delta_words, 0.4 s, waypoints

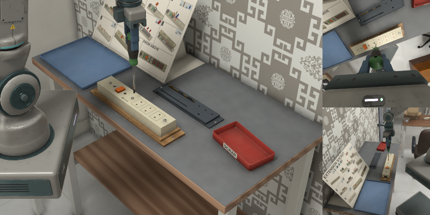R -91 704 1236, -1 100 -1, 41 0 -91, 31. Base. Camera 951, -1 60 80, 100 1 0

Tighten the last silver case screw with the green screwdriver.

R right 32 up 1 near 34 tipaway 1 ccw 46 close 9
